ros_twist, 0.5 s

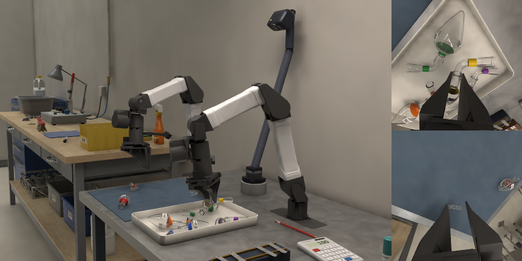R 357 -214 955, 13 24 -96, 64 72 27, 33. L 305 167 913, -8 12 -99, -58 80 14, 18. Camera 1057 1299 1331, -51 -85 -14, -85 52 1

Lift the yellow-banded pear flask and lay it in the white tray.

right_twist: {linear: {x: 0.046, y: -0.086, z: -0.060}, angular: {x: -0.37, y: 0.34, z: -1.29}}
right_gripper: {position: 0.033}
left_twist: {linear: {x: 0.001, y: 0.000, z: -0.001}, angular: {x: 0.00, y: 0.00, z: 0.00}}
left_gripper: {position: 0.014}
